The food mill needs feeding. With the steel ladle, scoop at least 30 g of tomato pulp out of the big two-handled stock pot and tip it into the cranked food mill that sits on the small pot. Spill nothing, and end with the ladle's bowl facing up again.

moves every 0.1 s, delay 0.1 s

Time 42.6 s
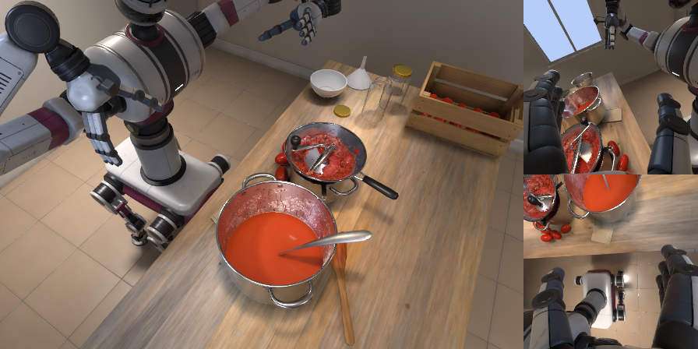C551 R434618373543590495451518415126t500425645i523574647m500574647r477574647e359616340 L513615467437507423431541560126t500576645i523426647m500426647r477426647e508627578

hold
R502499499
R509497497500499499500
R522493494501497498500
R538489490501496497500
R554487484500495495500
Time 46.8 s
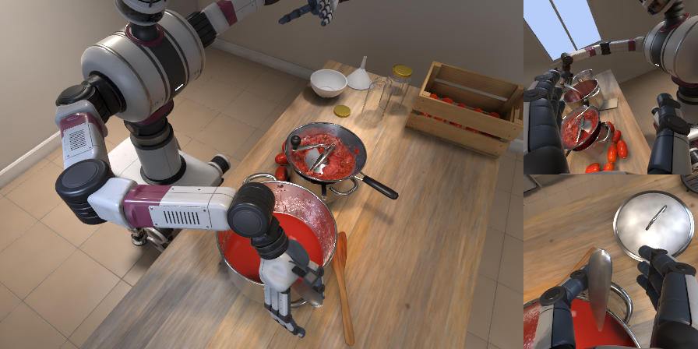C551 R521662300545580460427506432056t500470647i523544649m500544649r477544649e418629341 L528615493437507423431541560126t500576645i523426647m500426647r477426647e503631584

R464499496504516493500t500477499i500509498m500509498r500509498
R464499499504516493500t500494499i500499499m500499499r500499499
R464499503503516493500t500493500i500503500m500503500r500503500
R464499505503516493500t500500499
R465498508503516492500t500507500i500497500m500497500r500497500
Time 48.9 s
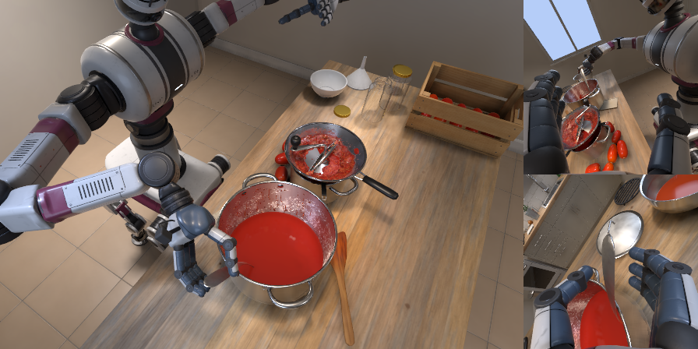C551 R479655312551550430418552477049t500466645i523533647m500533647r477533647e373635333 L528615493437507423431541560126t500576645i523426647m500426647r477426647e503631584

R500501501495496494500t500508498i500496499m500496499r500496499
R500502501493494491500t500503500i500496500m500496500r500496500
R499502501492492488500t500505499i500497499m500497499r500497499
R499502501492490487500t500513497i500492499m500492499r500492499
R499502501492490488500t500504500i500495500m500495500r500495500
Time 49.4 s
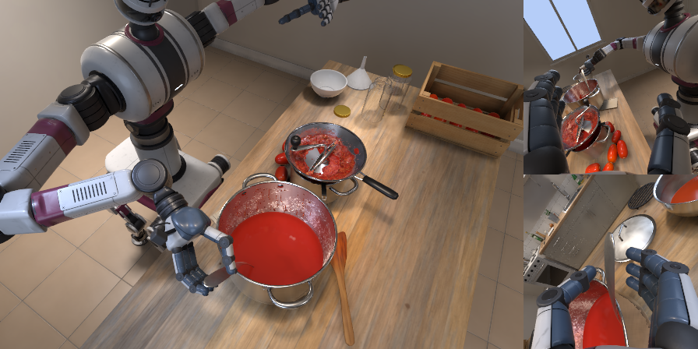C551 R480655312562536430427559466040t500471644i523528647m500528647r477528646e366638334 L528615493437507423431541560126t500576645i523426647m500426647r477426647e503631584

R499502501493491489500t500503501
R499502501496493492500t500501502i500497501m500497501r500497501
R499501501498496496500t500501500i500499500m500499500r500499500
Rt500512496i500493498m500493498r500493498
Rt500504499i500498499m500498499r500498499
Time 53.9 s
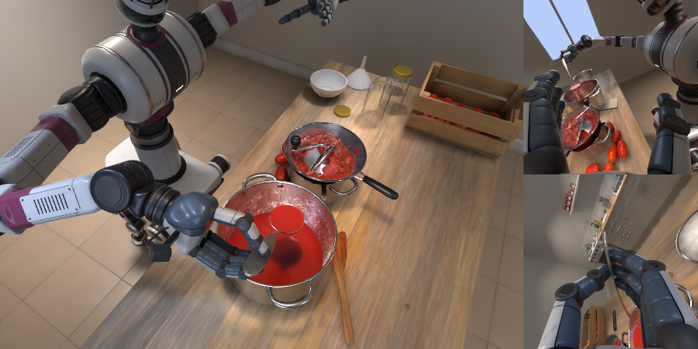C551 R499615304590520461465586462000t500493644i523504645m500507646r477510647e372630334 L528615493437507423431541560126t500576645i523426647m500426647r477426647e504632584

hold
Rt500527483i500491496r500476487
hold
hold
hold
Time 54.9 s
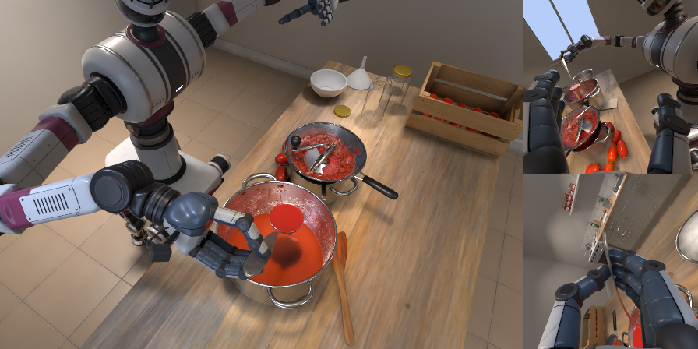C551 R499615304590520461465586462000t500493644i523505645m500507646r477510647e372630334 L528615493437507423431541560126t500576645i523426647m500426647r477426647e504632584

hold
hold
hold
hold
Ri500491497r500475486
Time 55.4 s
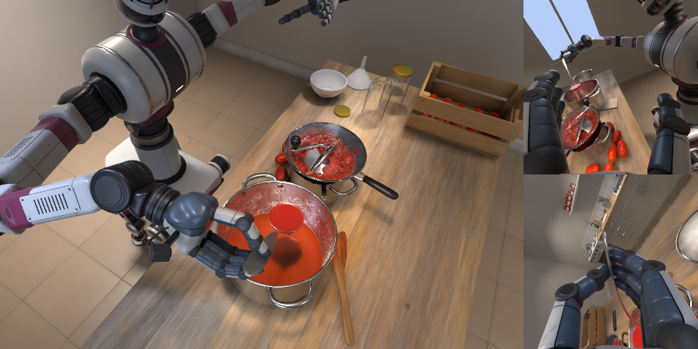C551 R499615304590520461465586462000t500493644i523505645m500507646r477510647e372630334 L528615493437507423431541560126t500576645i523426647m500426647r477426647e504632584

hold
hold
R501499500502499500500
R503499501
R507499506503499499500
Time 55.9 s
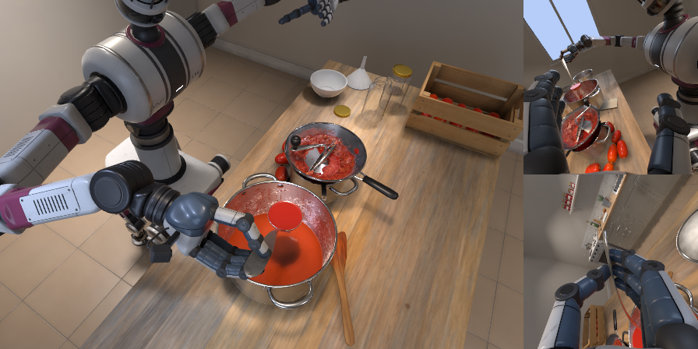C551 R499614304590520462465586463000t500493644i523505646m500507646r477510647e372630334 L528615493437507423431541560126t500576645i523426647m500426647r477426647e504632584

R513499511504498499500
R520499518504497499500
R527499524504496498500
R532498531503496499500e528497500
R535498536503496499500e532496501
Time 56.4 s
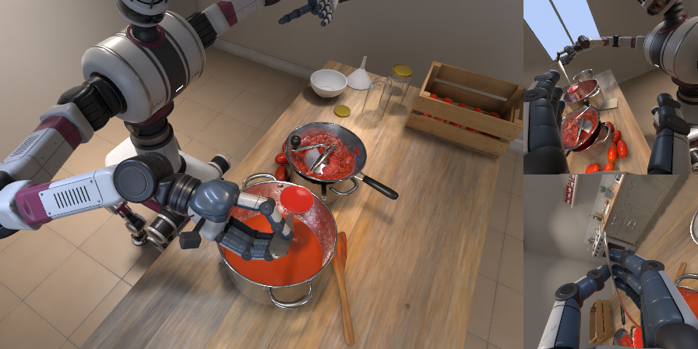C551 R509614313592520468469588465000t500493644i523505646m500507646r477510647e379628333 L528615493437507423431541560126t500576645i523426647m500426647r477426647e504632584

R536498539502496499500e534495502
R537500539501497500500e536494504
R537499539500497500500e538493506
R535496541500497499500e537494508
R534497540499497500500e536495509
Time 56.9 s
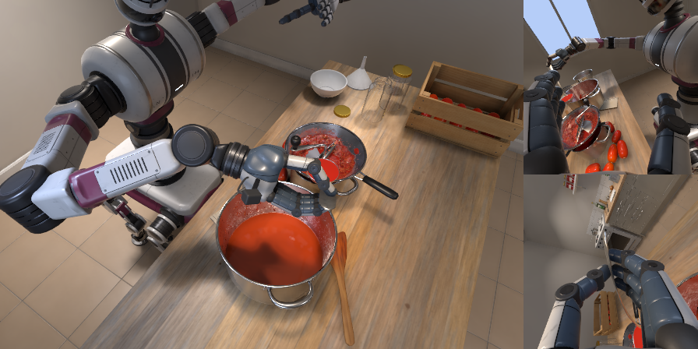C551 R529613333594520474471588464000t500493644i523505646m500507646r477510647e397626335 L528615493437507423431541560126t500576645i523426647m500426647r477426647e503631584

R533496538498497500500
R528493536495498501500
R522486535492498501500
R515482534489498502500
R511481533486499502500 L500500500
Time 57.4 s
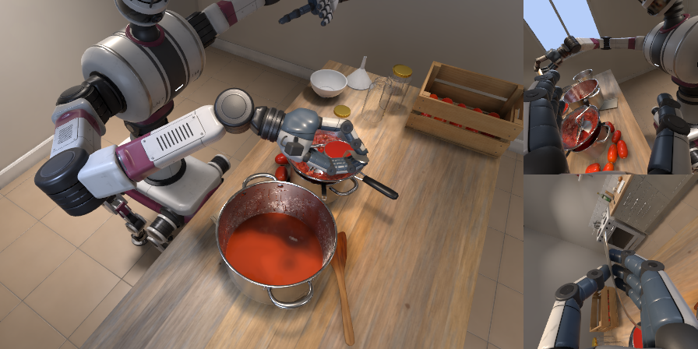C551 R544609353595519476471583453000t500493644i523505646m500507646r477510647e415621341 L528615493437507423431542560126t500576645i523426647m500426647r477426647e504632584

R508480533483500502500
R506479534482500503500
R505479534482500503500
R505481534481500503500e516481519
R506484535481500503500e516482520
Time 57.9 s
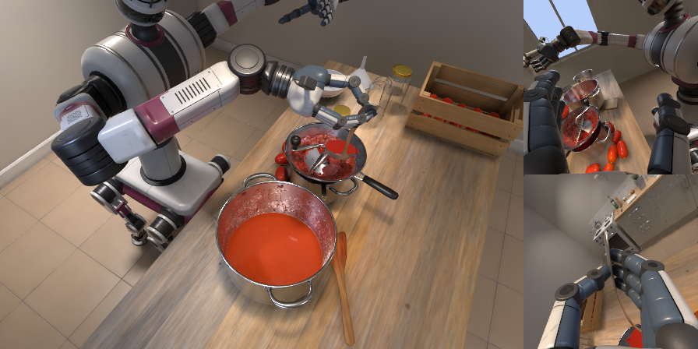C551 R547598371594515470468562429000t500493644i523505647m500507646r477509646e424609350 L528615493437507423431542560126t500576645i523426647m500426647r477426647e504631584

R506485536481500503500t500526484i500489494r500476486e516481522
R506486536481500503500
R505488537481500503500
R505490539481500503500
R506493540481500503500i500486493r500479488
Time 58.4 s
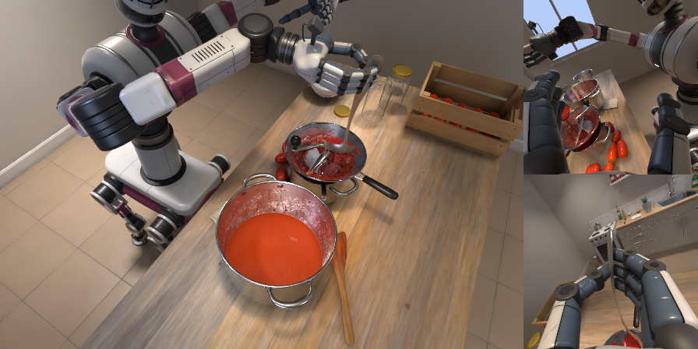C551 R551591390594509466465531412000t500493644i523507647m500507646r477507645e432599362 L528615493437507423431542560126t500576645i523426647m500426647r477426647e504632584

R507496542481500503500
R507498544481500503500
R507499545481500503500
R507501545481500503500
R507505545480500504500i500484492r500481489e516493537
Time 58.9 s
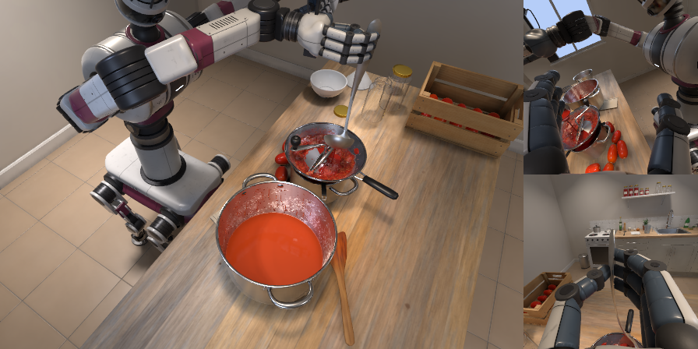C551 R554590413593502464464496407000t500493644i523508647m500507646r477506645e440591379 L528615493437507423431541560126t500576645i523426647m500426647r477426647e504632584

R507507545481500504500e516496537
R507508542482500503500e514498535
R506508537484499502500i500482491r500482490
R505509529487499502500
R504507520490500502500
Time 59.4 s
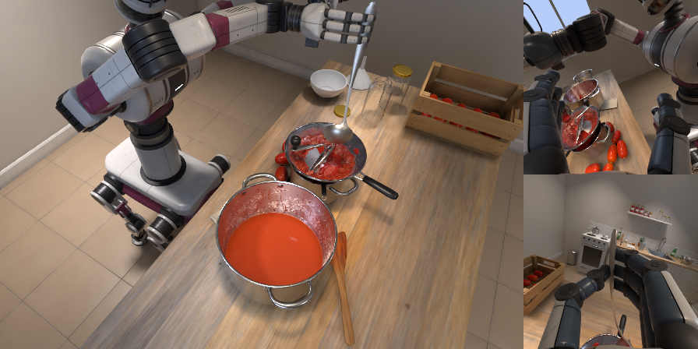C551 R558594434593495465465464413000t500493644i523509647m500507646r477505644e447589397 L528615493437507423431541560126t500576645i523426647m500426647r477426647e504631584

R501504513493500501500i500481491r500483491
R500502507
R500501502
R500501500499500500500
R500500501
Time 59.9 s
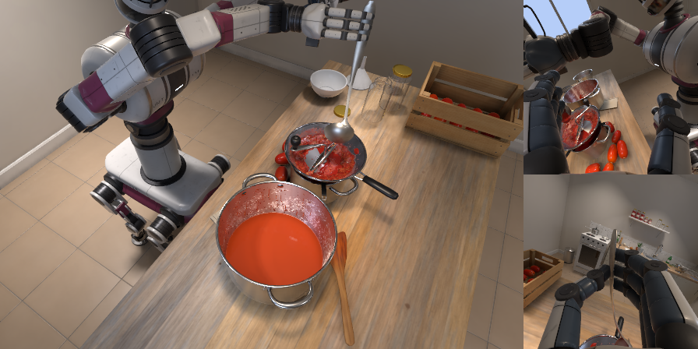C551 R559595439594493465466457416000t500493644i523509647m500507646r477505645e449589403 L528615492437507423431541560126t500576645i523426647m500426647r477426647e504631584

Ri500480490r500484492
hold
hold
hold
hold
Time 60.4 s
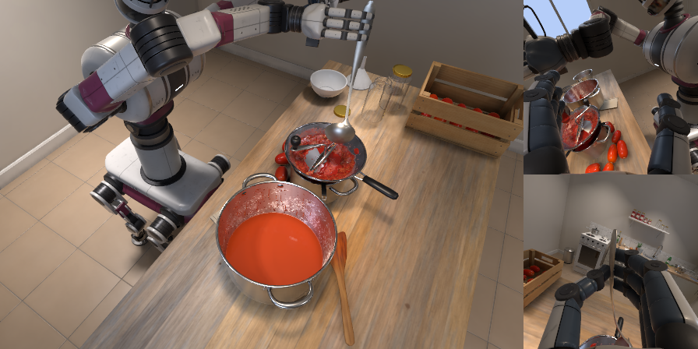C551 R559595439593493465466457417000t500493644i523509647m500507646r477505645e449589403 L528615493437507423431541560126t500576645i523426647m500426647r477426647e504631584

hold
hold
hold
hold
hold
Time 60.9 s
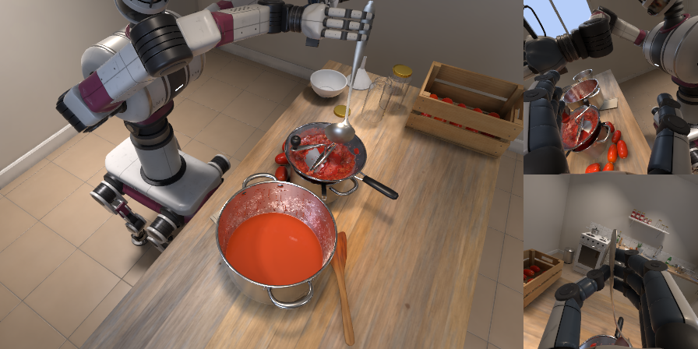C551 R559595439593493465466457416000t500493644i523509647m500507646r477505645e449589403 L528615493437507423431541560126t500576645i523426647m500426647r477426647e504631584

R499498498501500500500i500479489r500485492
R499497494502500500500
R497493485506500499500
R496489476510500499500
R495486466514500498500
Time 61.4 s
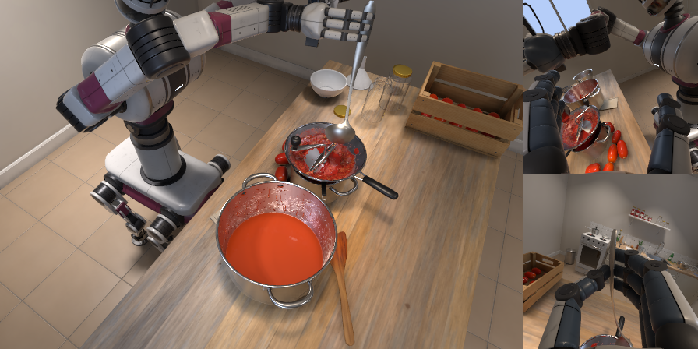C551 R558593435593495465465463414000t500493644i523509647m500507646r477505645e448589401 L529615493437507423431541560126t500576645i523426647m500426647r477426647e504631584

R493485460517500497500
R493487456519500497500
R493489455519500497500
R493492455518500497500
R492495455518500497500
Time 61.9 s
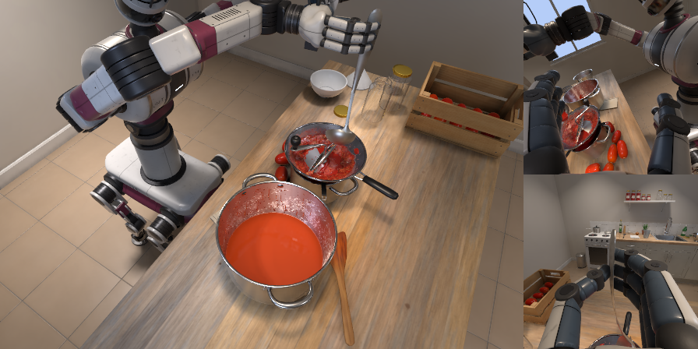C551 R554587413593501464464495407000t500493644i523509647m500507646r477506645e441589384 L528615493437507423431541560126t500576645i523426647m500426647r477426647e504631584

R492499455519501497500
R491501455519501497500e484514466
R487503455516501497500e481516466
R482504454514502497500e477514467
R477504454513503498500e474511470
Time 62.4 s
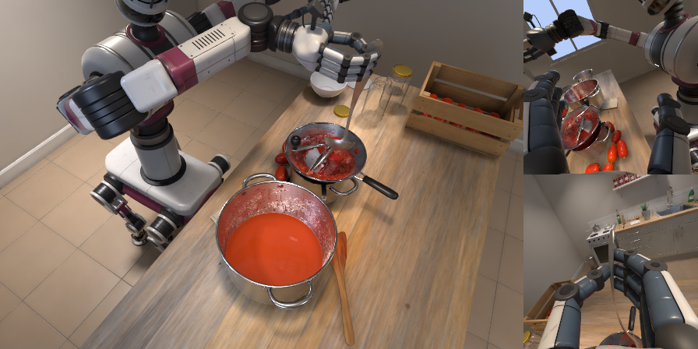C551 R549588389593508465464526411000t500493644i523508647m500507646r477506645e432596365 L529615492437507423431541560126t500576645i523426647m500426647r477426647e504632584

R474507454511504498500e472512471
R473508453510504498500e469514471
R471506453510504498500e468515473
R469505454510505498500
R470507455510505498500
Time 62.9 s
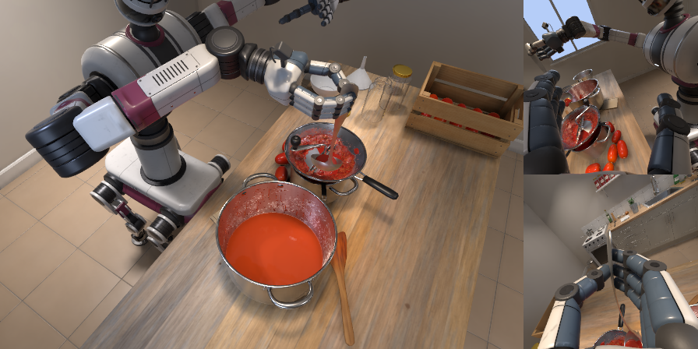C551 R534591364591511460460545420000t500493644i523506646m500507646r477508646e417603350 L528615493437507423431542560126t500576645i523426647m500426647r477426647e504631584

R470510455510504498500
R469510455510504497500
R468509456510505497500
R468509457510505497500
R468510457510504497500
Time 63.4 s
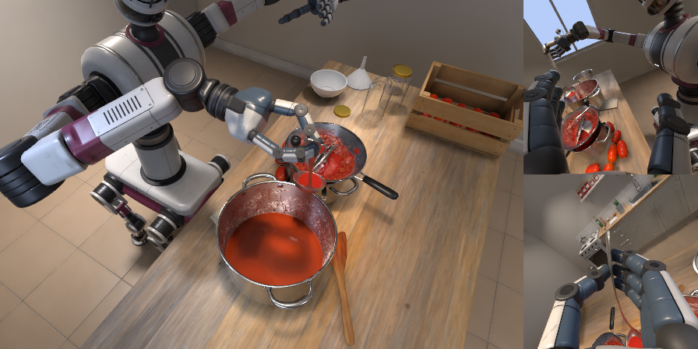C551 R518596340588515455456560433000t500493644i523506646m500507646r477508646e398611340 L528615493437507423431542560126t500576645i523426647m500426647r477426647e504631584

R468511457510504497500
R468513460510504497500
R470517464509504497500t500526485i500484491r500480490
R476527470508503497500
R481537477506502498500
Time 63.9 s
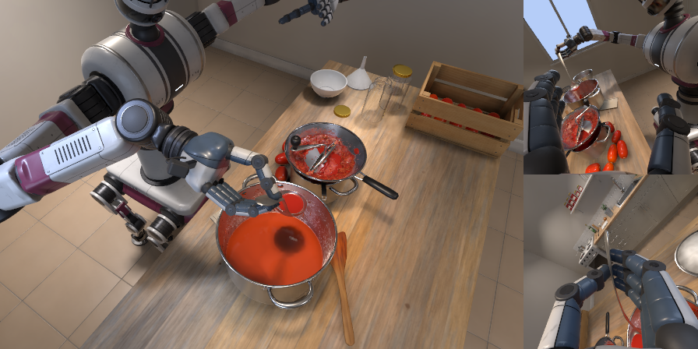C551 R501604319586517452456573448000t500493644i523505646m500507646r477509646e379620335 L528615493437507423431542560126t500576645i523426647m500426647r477426647e504631584

R486545484504501498500
R489550488503501499500
R490553490503500499500
R491553491503500499500
R492550492
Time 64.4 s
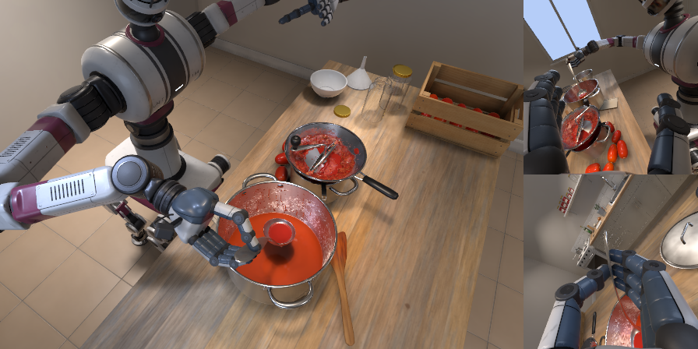C551 R494629312586518452457577453000t500493644i523505645m500507646r477509647e367632334 L528615493437507423431541560126t500576645i523426647m500426647r477426647e504631584

R493546492i500486492r500479489
R494539493499500500500
R496533494498499501500
R497528495497499502500
R497525495497500502500
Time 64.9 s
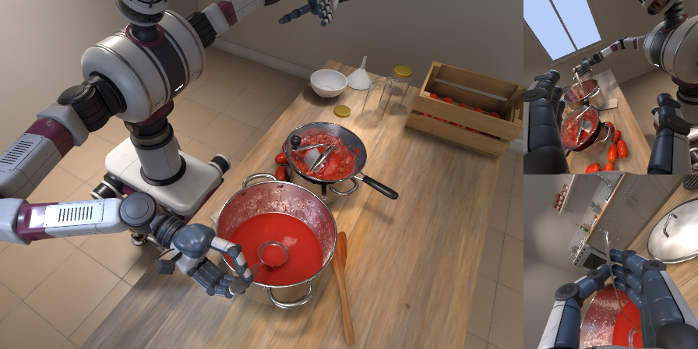C551 R491651308586518452457576452000t500493644i523506645m500507646r477509646e362639335 L528615493437507423431542560126t500576645i523426647m500426647r477426647e504631584

R498521496497500501500
R498517496498500501500e500508500
R499511497498500501500i500482491m500484492r500482491
R500506499
R500503499t500526484r500484492
